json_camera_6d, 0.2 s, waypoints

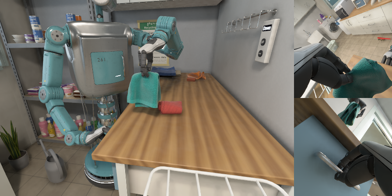R -132 198 673, 87 49 -9, 41 -80 -44, 3, tips 15 38 124, 22 55 125, 5 57 126. L -5 -100 600, -7 97 25, 58 -17 79, 2, tips 17 -35 125, 22 -53 126, 3 -51 126. Base. Camera 1163, -2 -93 -36
{"right": {"position": [-0.132, 0.198, 0.673], "rotation": [0.287, -0.349, 0.892, 0.406, -0.799, -0.443], "gripper": 0.003, "thumb": [0.015, 0.038, 0.124], "index": [0.022, 0.055, 0.125], "middle": [0.005, 0.057, 0.126]}, "left": {"position": [-0.005, -0.100, 0.600], "rotation": [-0.809, -0.198, 0.554, 0.585, -0.167, 0.794], "gripper": 0.002, "thumb": [0.017, -0.035, 0.125], "index": [0.022, -0.053, 0.126], "middle": [0.003, -0.051, 0.126]}, "base": [0.000, 0.000, 0.000]}

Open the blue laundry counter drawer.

{"right": {"position": [-0.145, 0.197, 0.675], "rotation": [0.287, -0.349, 0.892, 0.405, -0.800, -0.443], "gripper": 0.000, "thumb": [0.020, 0.071, 0.106], "index": [0.019, 0.033, 0.114], "middle": [0.005, 0.043, 0.119]}, "left": {"position": [-0.006, -0.101, 0.600], "rotation": [-0.808, -0.197, 0.555, 0.585, -0.166, 0.793], "gripper": 0.000, "thumb": [0.020, -0.073, 0.106], "index": [0.019, -0.026, 0.112], "middle": [0.005, -0.037, 0.119]}, "base": [0.000, 0.000, 0.000]}
